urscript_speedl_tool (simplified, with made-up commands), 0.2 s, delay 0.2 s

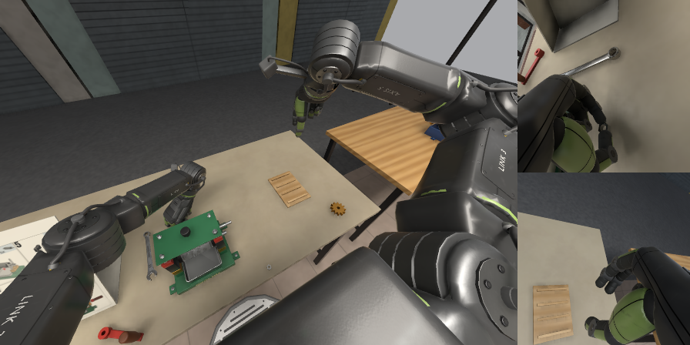R 111 267 421, -1 100 1, 12 0 99, 38, tips 15 21 124, 23 74 125, 6 73 125, -10 40 66, -21 39 59. L -292 608 312, 0 100 1, 65 -1 76, 2, tips 18 -34 106, 18 -58 108, 7 -43 69, -10 -40 61, -21 -40 55. Base. Head -28 47. Camera 1422, 0 73 68, 100 0 0

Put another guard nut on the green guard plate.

right: speedl(in_tool([0.000, 0.000, 0.000, 0.00, 0.00, 0.00]), a=5)
right: rq_move(154)
right: set_thumb([0.000, 0.000, 0.000])
right: set_index([0.000, 0.000, 0.000])
right: set_middle([0.000, 0.000, 0.000])
right: set_ring([0.000, 0.000, 0.000])
right: set_little([0.000, 0.000, 0.000])
left: speedl(in_tool([0.001, 0.002, -0.013, 0.00, 0.00, 0.00]), a=5)
left: rq_move(255)
left: set_thumb([0.000, 0.000, 0.000])
left: set_index([0.000, 0.000, 0.000])
left: set_middle([0.000, 0.000, -0.012])
left: set_ring([0.000, -0.005, -0.006])
left: set_little([-0.001, -0.001, -0.006])
set_base([0.000, 0.000, 0.00])
set_head([0.00, 0.00])
